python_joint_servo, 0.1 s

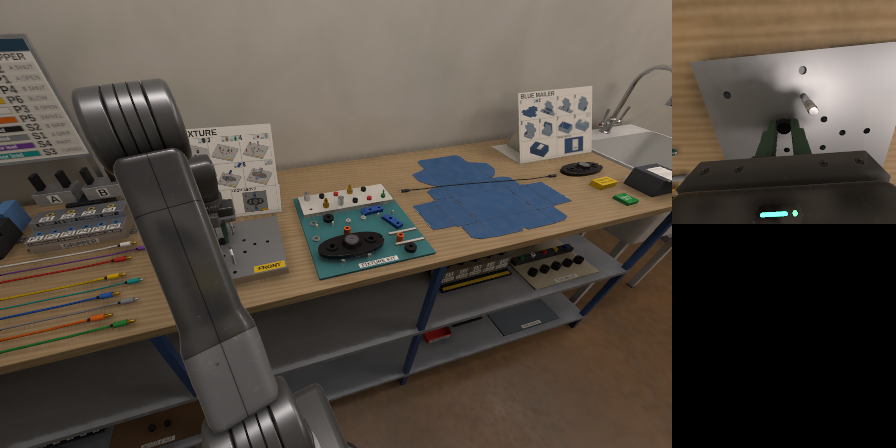R joints -4 45 74 0 61 14, 626 -21 48, 0 0 -100, -17 -99 0, 18. Torso joints 454. Camera -91 -38 627, 69 -35 -63, -45 -89 0
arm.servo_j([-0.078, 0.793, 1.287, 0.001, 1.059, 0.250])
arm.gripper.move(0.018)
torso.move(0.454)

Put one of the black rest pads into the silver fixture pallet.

arm.servo_j([-0.077, 0.801, 1.291, 0.003, 1.048, 0.249])
arm.gripper.move(0.009)
